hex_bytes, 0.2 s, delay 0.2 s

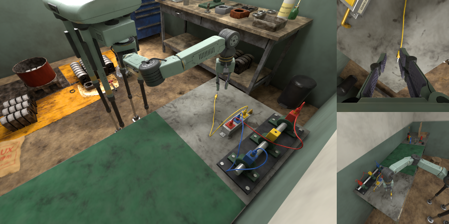R 277 529 660, 10 99 -8, -97 11 19, 30. Base. Camera 637, -2 74 67, 100 3 0

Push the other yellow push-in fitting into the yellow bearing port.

7F68298CE7CC7DA831C10800800800
